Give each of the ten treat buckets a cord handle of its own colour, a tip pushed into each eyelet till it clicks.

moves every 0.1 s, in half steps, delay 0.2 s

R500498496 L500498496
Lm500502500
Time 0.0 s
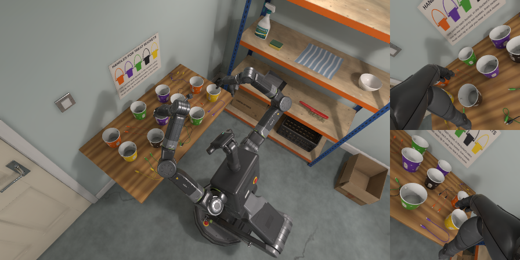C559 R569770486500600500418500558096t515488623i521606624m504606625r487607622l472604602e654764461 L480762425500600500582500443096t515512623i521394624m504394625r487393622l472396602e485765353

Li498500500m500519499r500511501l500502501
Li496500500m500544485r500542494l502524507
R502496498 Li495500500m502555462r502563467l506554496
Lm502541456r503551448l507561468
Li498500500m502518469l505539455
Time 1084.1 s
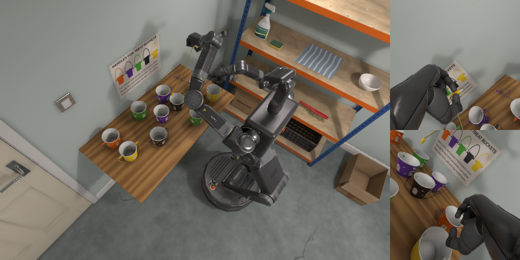C559 R555788524475597506407474525011t518528606i518565608m507543574r490540566l479539560e656788530 L514712513480595524561531427000t518465607i519446608m507455563r490457556l478458551e515715420

hold
hold
hold
hold
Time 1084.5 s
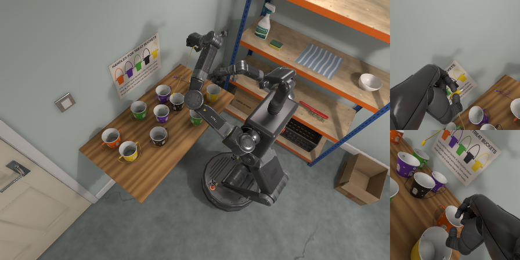C559 R556788524475597507407475525011t518528606i518565608m507543574r490540566l479539560e656788530 L514712513480595524561531427000t518465607i519446608m507455563r490457556l478458551e515715420

hold
hold
hold
hold
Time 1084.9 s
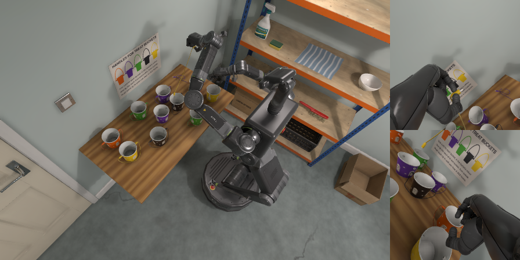C559 R556788524475597507407474525011t518528606i518565608m507543574r490540566l479539560e656788530 L514712513480595524561531427000t518465607i519446608m507455563r490457556l478458551e515715420

hold
hold
hold
hold
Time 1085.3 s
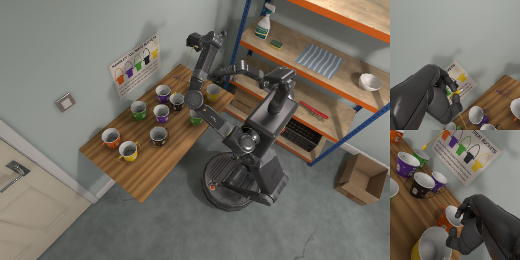C559 R556788524475597507407474525011t518528606i518565608m507543574r490540566l479539560e656788530 L514712513480595524561531427000t518465607i519446608m507455563r490457556l478458551e515715420

hold
hold
hold
hold
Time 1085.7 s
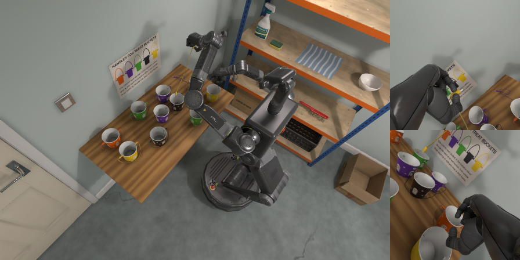C559 R556788524475597507407474525011t518528606i518565608m507543574r490540566l479539560e656788530 L514712513480595524561531427000t518465607i519446608m507455563r490457556l478458551e515715420

hold
hold
hold
hold
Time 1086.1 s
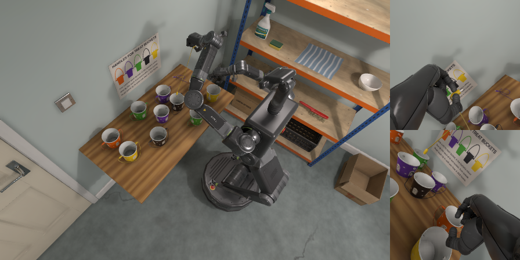C559 R556788524475597507407474525011t518528606i518565608m507543574r490540566l479539560e656788530 L514712513480595524561531427000t518465607i519446608m507455563r490457556l478458551e515715420

hold
hold
hold
hold
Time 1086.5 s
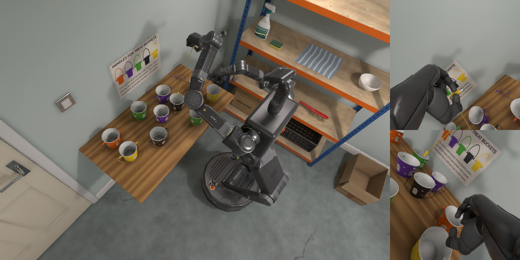C559 R556788524475597507407474525011t518528606i518565608m507543574r490540566l479539560e656788530 L514712513480595524561531427000t518465607i519446608m507455563r490457556l478458551e515715420

hold
hold
hold
hold
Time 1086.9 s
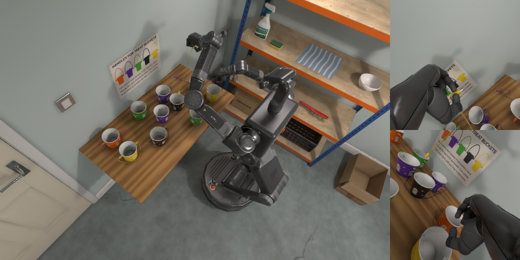C559 R556788524475597507407474525011t518528606i518565608m507543574r490540566l479539560e656788530 L514712513480595524561531427000t518465607i519446608m507455563r490457556l478458551e515715420

hold
Lt500490496i503513490
hold
hold
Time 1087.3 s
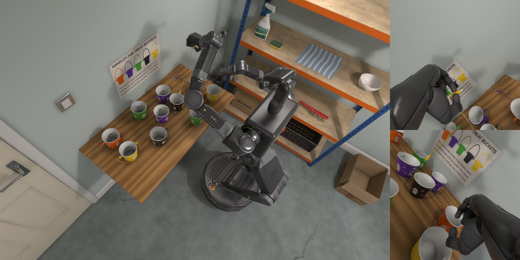C559 R556788524475597507407474525011t518528606i518565608m507543574r490540566l479539560e656788530 L514712513480595524561531427000t518465607i519446608m507455563r490457556l478458551e515715420

hold
hold
hold
hold
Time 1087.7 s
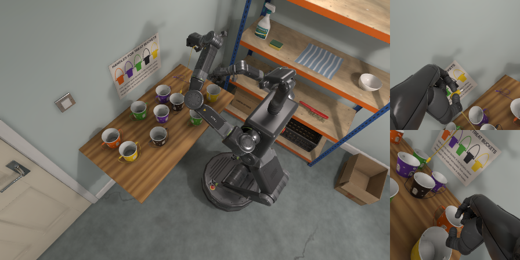C559 R556788524475597507407474525011t518528606i518565608m507543574r490540566l479539560e656788530 L514712513480595524561531427000t518464607i519446608m507455563r490457556l478458551e515715420

hold
hold
hold
hold
